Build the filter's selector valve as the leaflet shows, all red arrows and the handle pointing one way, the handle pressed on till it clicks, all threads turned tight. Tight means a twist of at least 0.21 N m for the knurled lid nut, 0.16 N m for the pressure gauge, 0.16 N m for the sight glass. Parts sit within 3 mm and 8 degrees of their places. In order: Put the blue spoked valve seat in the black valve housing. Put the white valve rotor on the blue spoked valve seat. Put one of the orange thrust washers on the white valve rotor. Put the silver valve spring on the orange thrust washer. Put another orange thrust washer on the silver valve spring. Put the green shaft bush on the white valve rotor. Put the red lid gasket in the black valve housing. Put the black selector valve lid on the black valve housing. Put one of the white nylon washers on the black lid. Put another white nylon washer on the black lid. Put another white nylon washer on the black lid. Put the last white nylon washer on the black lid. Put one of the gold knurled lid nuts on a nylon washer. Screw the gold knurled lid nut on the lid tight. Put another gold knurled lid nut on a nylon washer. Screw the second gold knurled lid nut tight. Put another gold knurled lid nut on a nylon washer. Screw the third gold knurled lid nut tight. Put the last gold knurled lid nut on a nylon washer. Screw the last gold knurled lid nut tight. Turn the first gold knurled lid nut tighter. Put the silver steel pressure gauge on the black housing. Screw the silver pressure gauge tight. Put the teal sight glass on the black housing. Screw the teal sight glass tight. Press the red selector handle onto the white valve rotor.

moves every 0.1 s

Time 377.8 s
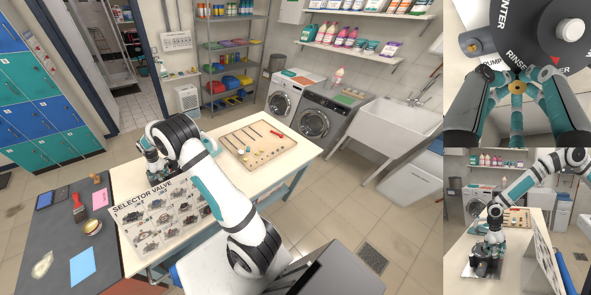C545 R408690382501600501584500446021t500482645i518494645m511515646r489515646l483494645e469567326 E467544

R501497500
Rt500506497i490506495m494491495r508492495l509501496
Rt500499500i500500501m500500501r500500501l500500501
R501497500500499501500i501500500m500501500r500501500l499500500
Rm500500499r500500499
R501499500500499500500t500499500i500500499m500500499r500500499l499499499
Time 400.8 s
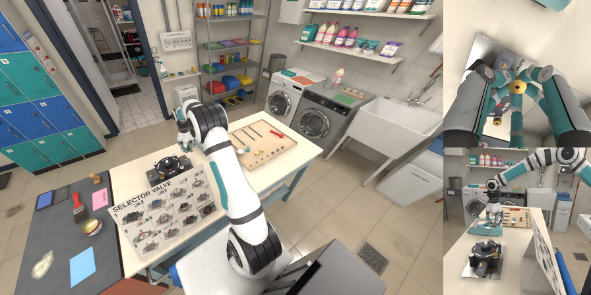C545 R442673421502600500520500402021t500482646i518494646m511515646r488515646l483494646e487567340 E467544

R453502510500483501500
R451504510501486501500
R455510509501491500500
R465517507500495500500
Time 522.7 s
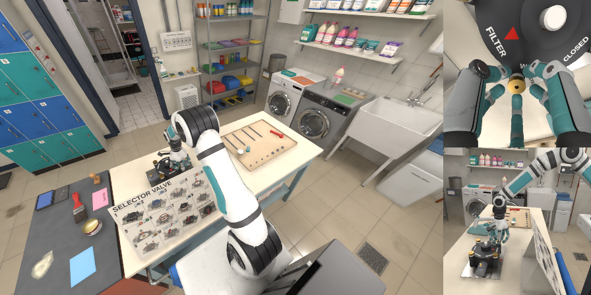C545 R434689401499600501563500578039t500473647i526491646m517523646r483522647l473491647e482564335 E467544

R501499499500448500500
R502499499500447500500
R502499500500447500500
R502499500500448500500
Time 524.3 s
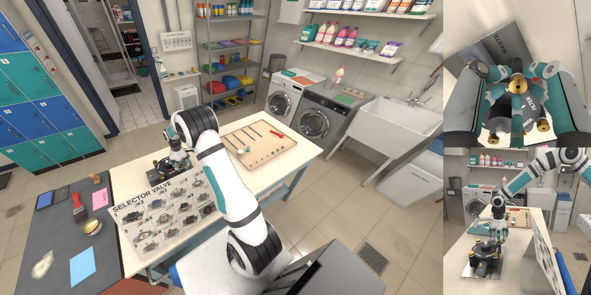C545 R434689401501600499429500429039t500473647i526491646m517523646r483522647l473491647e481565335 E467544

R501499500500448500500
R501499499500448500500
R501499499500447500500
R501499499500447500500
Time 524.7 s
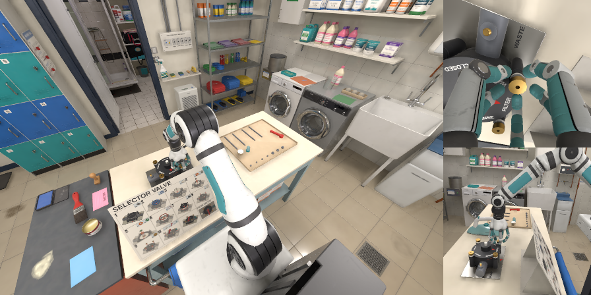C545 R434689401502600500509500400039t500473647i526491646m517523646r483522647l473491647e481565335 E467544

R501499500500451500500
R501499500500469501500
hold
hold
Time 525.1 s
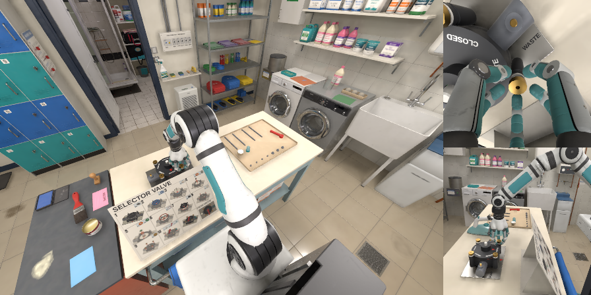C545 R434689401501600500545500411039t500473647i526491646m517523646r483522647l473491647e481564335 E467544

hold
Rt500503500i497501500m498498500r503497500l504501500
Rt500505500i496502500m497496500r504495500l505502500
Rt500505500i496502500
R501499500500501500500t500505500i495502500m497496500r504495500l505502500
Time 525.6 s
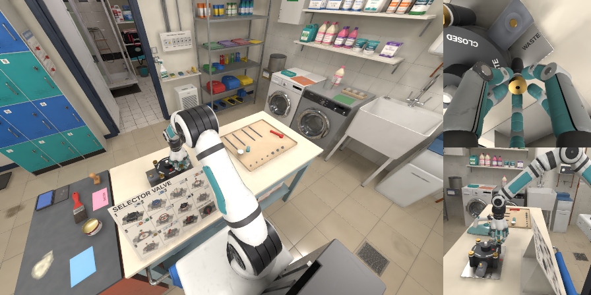C545 R434689401501600500545500411031t500477647i523493647m515520647r486519647l477493647e481564335 E467544

R501499500500502500500t500504500i495501500m497496500l505501500
R501499499500503500500m497496500r501499499l504501500
R502499500500504500500t500504498i494502497m496495497r505493496l506502497
R502499500500509500500t500508495i488504492m492490492r509487491l513504492
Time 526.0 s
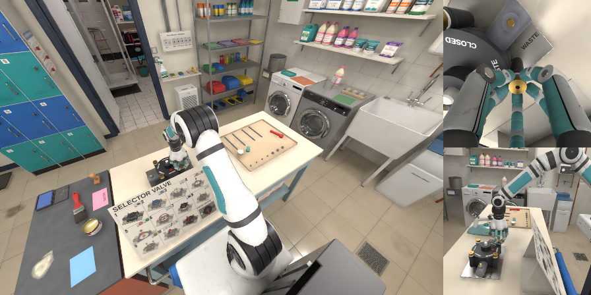C545 R434689401501600500539500408023t500481646i519493646m512516646r488517647l481494647e481564335 E467544

R501499500500526500500t500501500i498501500m498498500r501498500l502501500
R501498500501543500500t500501500i497502499m498497499r502497498l504501498
R502498500501551500500t500505498i491504496m493492496r506491495l510503495
R502499500500552500500t500511494i483506490m488486490r510485490l518505490
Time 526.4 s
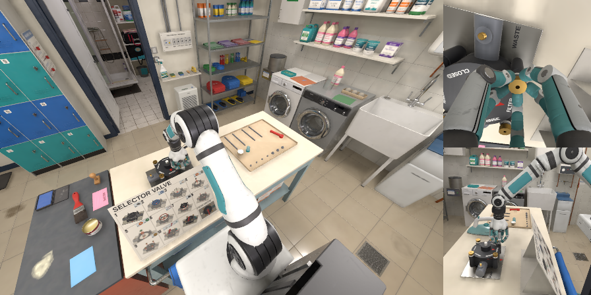C545 R434689401501600500478500402022t500482646i518493646m512515646r489516647l481495646e481564335 E467544

R501499500500553500500t500510495i485506491m489488491r509486491l516504491
R501499500500553500500t500508496i487505493m490490493r508488493l514503493
R501499500500552501500t500507497i488505494m491491494r507489494l513503494
R501499500500552501500t500506497i489505494r507490494l512503494
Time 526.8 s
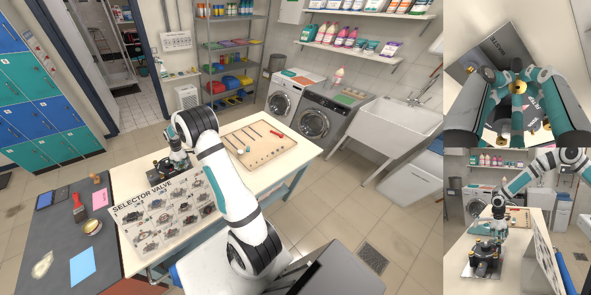C544 R434689401501600499416500446021t500483646i518493646m512515646r489516646l482494646e481565335 E467544

R501499500500553500500
R501499500500553500500t500506497i490505495m492492495r506491495l511503495
R501499500500553500500t500505497i491505495m492493495r506492495l510502495
R501499500500553500500m492494495
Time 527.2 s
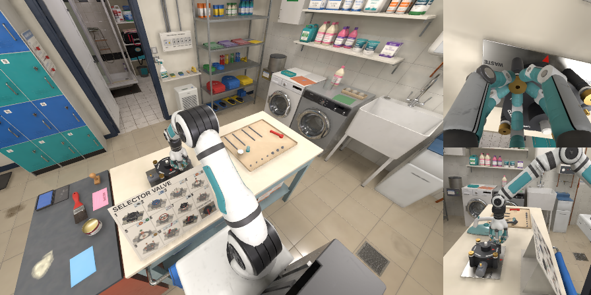C544 R434689401500600499402501521022t500482646i518493646m512515646r489516646l482494647e481565335 E467544

R501499500500553500500i492504495r505493495l509502495
R501499500500553500500i491505495r505492495
R501499500501552500500t500506497i489505494m491493495r506491495l511503494
R501499500501552501500t500508496i488506493m491491493r508490494l513504493
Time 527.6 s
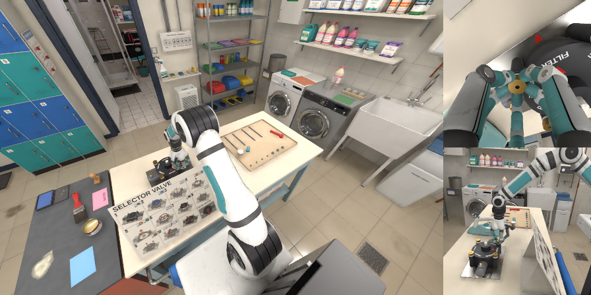C544 R434690400500600499445500584021t500482646i518493646m512515646r488515646l482494646e481564335 E467544

R501499500500553501500t500509496i486506493m490490493r509489493l514504493
R501499500500553500500
R501499500500553500500i487506493l514504492
R501499500500553500500t500508496l514504493
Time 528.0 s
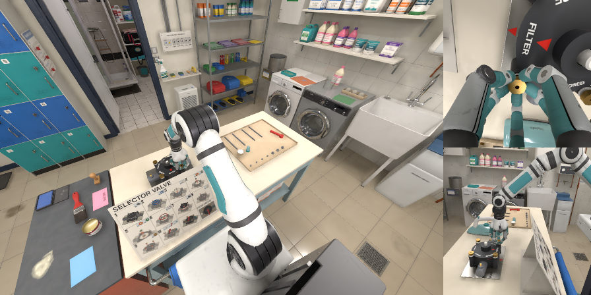C544 R434690400499600500521500598021t500482646i518493646m512515646r488515646l482494646e482564335 E467544

R501499500500553500500t500507496i489505493m491492494r508491494l513504493
R501499500501552500500i489505494l512504494
R501499500501552500500t500506497i490505495m492493495r507492495
R501499500500553501500t500507497
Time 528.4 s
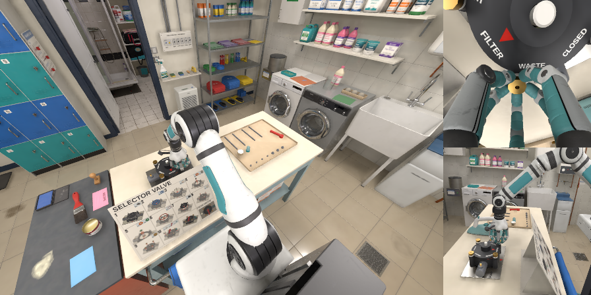C544 R434690400500600501584500555021t500482646i518494646m511515646r488516646l481494646e481564335 E467544

R501499501500553501500i489505494m491492494r508490494l513504493
R501499501500553500500
R501499500500552500500m492492495r508491494l512503494
R501499500501552500500t500506497i490504495m493492495r508492494
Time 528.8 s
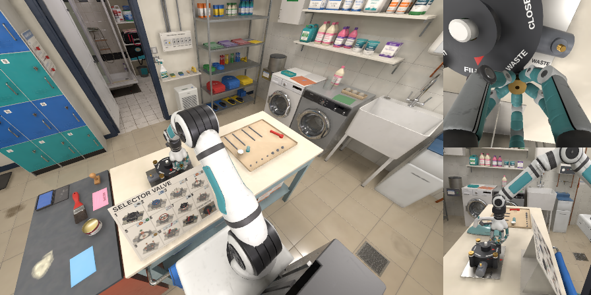C545 R434690401500600501598500480022t500483646i518494646m511516646r488516647l481494646e481564335 E467544

R501499500501553500500t500505497i491504495m493493495r508492495l511503495
R501499500500549500500r507493495l510502495
R502499500500531500500i492504495
R502499500500512500500i491504495r507492495
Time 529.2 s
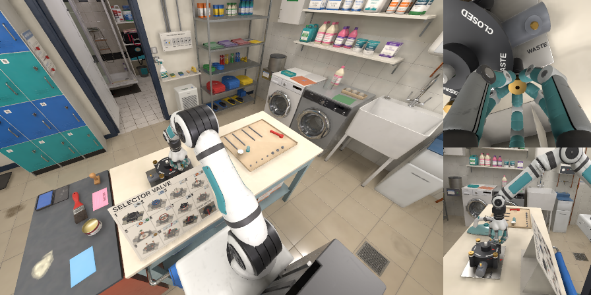C545 R434690401501600501572500430022t500482646i518494646m512516646r488516647l481494646e481564335 E467544

Ri490504494m492492494r508491494l512503494
Rt500506497i489504494m491491494r508490493l513503493
Rt500505497i491503495m493493495r507492495l510503495
Rt500502500i497501499m498498499r502497499l503501499
R501498500500499500500t500499500i501500500m500501500r500501500l499500500
Rm500501500r500501500
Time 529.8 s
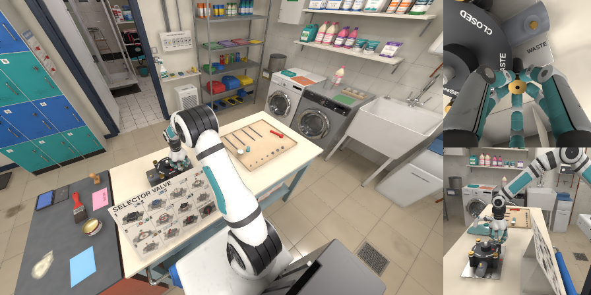C545 R434690401501600501571500430023t500482646i518493646m512516646r488516647l481494647e481564335 E467544

R501499500500499500500i501500500m500501500r500501500l499500500
R501499500500498500500t500499500i501500500m501501500r500501500l499499500
R501499500500498500500t500497500i503499500m502502500r498502500l497499500
R502499500500496500500t500493500i506498500m504505499r496505499l494498499
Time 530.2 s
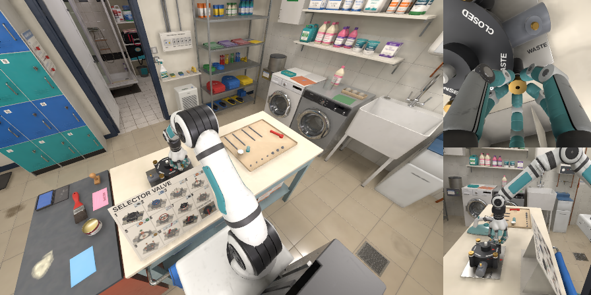C545 R434689401501600501573500432026t500481646i520493646m513518647r487518647l479494647e481564335 E467544

R502499499500491500500t500493500m503504500l495498500
R501499499500474501500t500495501r498503500
R501499499500457501500
R502499499500449500500
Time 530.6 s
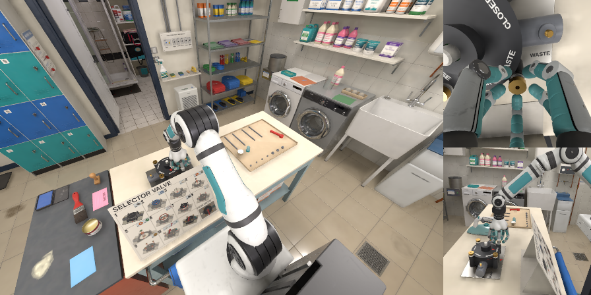C545 R434689401500600501593500463038t500473647i525491646m516522647r484522647l474492647e481564335 E467544

R501499499500448500500t500499500i501500500
R501499499500448500500
R501499499500447500500
R502499500500447500500
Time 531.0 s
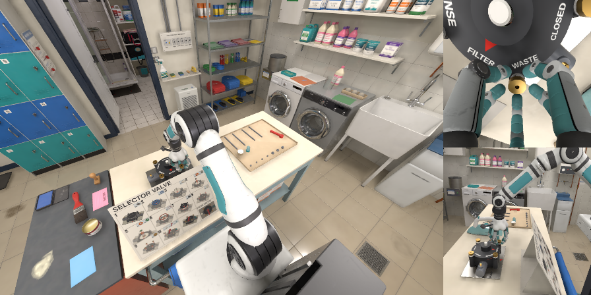C545 R434689400500600501592500539039t500473647i526491646m516522647r484522647l474492647e481564335 E467544

R502499500500448500500
R502499499500448500500
R501499499500447500500
R501499500500447500500
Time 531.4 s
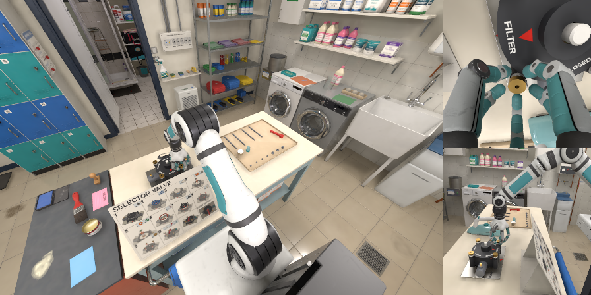C545 R434689400499600501538500593039t500472647i526491646m516522647r484522647l474492647e482564335 E467544

R502499500499448500500
R502499500499448500500
R502499500500447500500
R501499499500447500500
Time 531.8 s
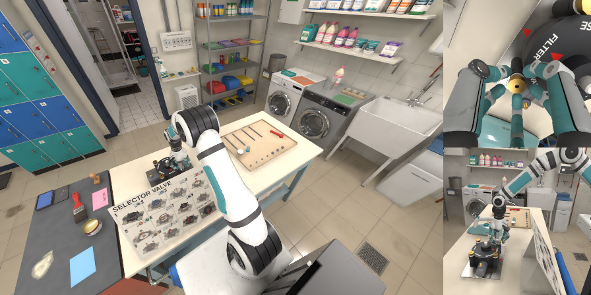C545 R434689400499600499462500592039t500472647i526491646m516522647r484522647l474492647e482564335 E467544

R501499499500447500500
R501499500500448500500
R502499500500448500500
R502499500500447500500
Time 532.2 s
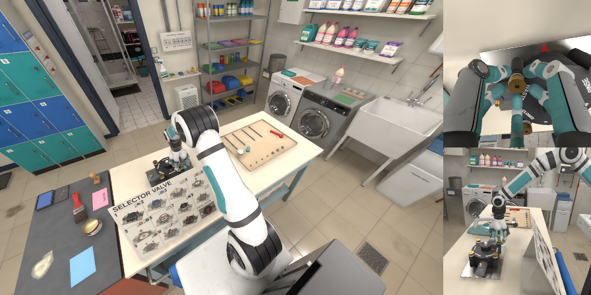C545 R434689400500600499408500539039t500472647i526491646m516522647r484522647l474492647e482564335 E467544

R501499500500447500500
R501499500500448500500
R501499500500448500500
R501499500500447500500
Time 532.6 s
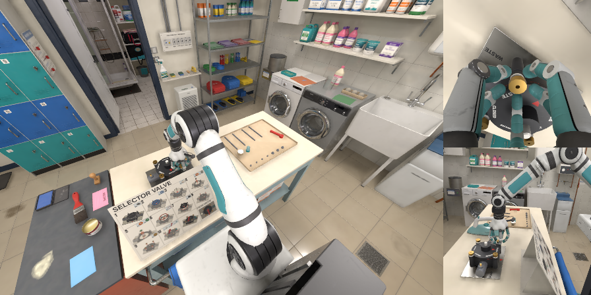C545 R434689401501600499407500462039t500472647i526491646m516522647r484522647l474492647e481565335 E467544

R501499500500447500500
R501499500500448500500
R501499500500448500500
R501499500500447500500
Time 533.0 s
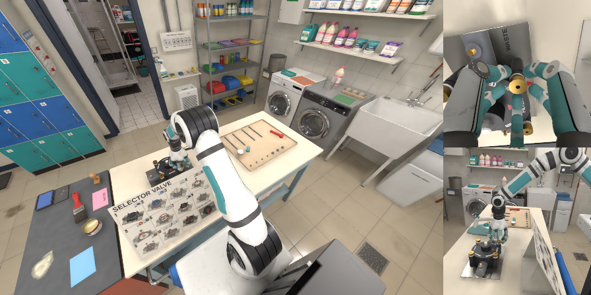C545 R434689401501600500452500412039t500472647i526491646m516522647r484522647l474492647e481565335 E467544

R501499499500447500500
R501499499500447500500
R501499500500451500500
R501499500500470500500
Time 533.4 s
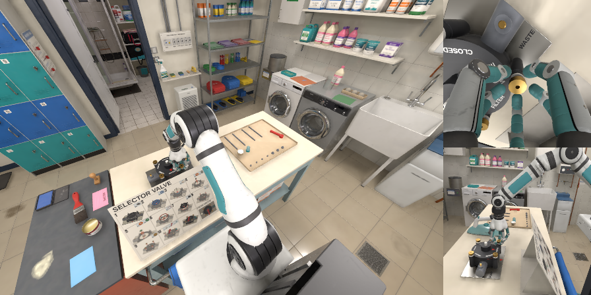C545 R434689401501600501536500407039t500472647i526491646m516522647r484522647l474492647e481564335 E467544

R501499500500489500500
hold
hold
Rt500502500i499500500m499499500r501498500l502501500
Rt500505500i496501500m497496500r503496500l505502500
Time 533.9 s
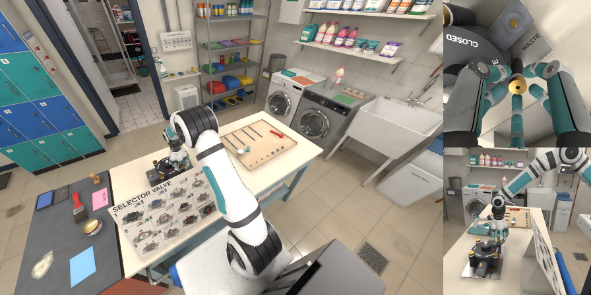C545 R434689401501600501545500411038t500473647i526491646m516522647r484522647l474492647e481564335 E467544

R502499499500501501500r503496500
Rt500505500i496502500m497496500r504495500l505502500
R501499500500502500500t500505500i495502500m497496500r503496500l505501500
R501499500500503500500
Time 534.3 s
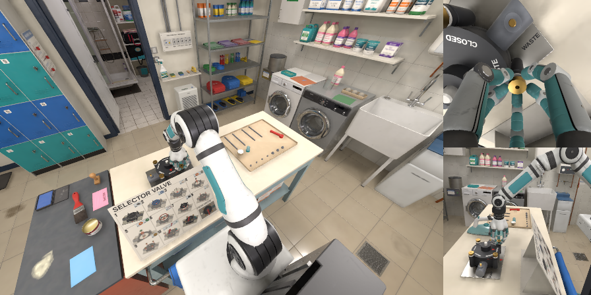C545 R434689401501600501543500410027t500479647i522493647m513518647r487518647l480494647e481564335 E467544

R501499500500504500500t500501499i498501499m498498498r502497498l503501498
R501499500500509500500t500505497i493502496m494492495r506492495l508503495
R501500500500526500500t500508495i490503493m492489492r508488492l512504492
R501499500500543500500t500507497i492503496m493491495r506490494l510503495
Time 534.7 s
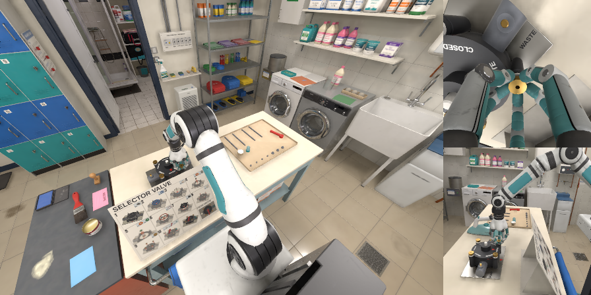C545 R434690401501600500532500405024t500481646i518494645m512516646r489517646l482494646e481565335 E467544

R502498500500551500500t500509495i488504493m490488492r508486491l514504492
R502498500501552500500t500513493i484506490m487484489r511482488l519505489
R502499500501552500500t500515491i481507488m486482486r512480486l521506487
R502499500500553500500t500515491i481507487m486481485r512479485l522506486
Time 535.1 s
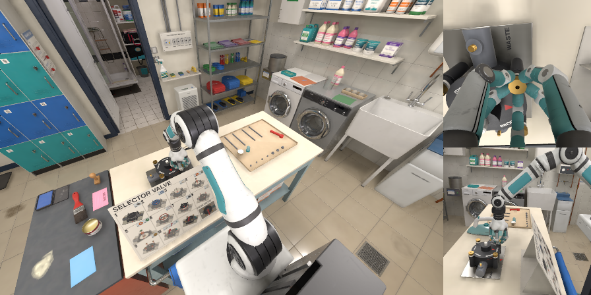C545 R434690401501600500451501413022t500481645i517494644m512515646r490516646l483494645e481565335 E467544

R502498500500553501500m486482486
R502499500500553500500t500515491m486481486l522507486
R501499500500553500500t500516490i480508487m486481485r512478484
R501499500500552500500
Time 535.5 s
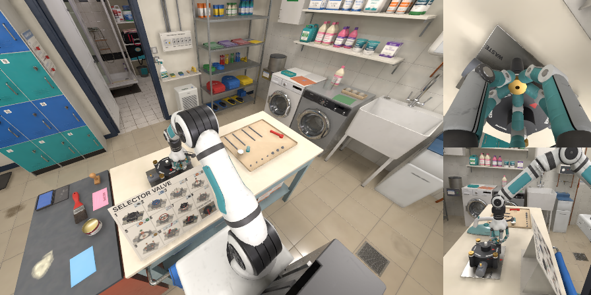C545 R434690401501600499404500473021t500482645i517494644m511515645r490516645l483494645e481565335 E467544

R501499500500552500500m485480485l523507485
R501499500500553500500
R501498500500553500500t500517490i479509486m485480484r512477484l524507484
R501498500500553501500
